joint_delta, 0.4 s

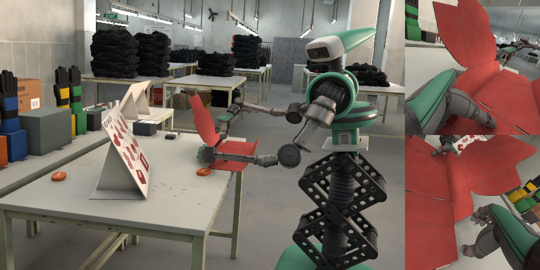R joints 56 24 -23 57 77 -75 -66, 644 -182 821, 9 19 -98, 38 90 21, 60, tips 15 9 124, 20 84 125, 4 84 125, -12 85 122, -28 87 109. L joints 29 23 -1 68 97 -74 -31, 549 185 797, -17 -82 -54, -88 37 -29, 96, tips 33 14 122, 21 -105 124, 4 -106 125, -13 -107 122, -29 -104 102. Torso joints 217. Base. Camera -85 1941 1305, 36 -91 -21, -92 -38 5

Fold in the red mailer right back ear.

R422529504636512480530499t501500500i501500500m500501501r500500500l500500500 L492492505495503507475500t483499500i500500500m500500500r500500500l500500500 B500500500
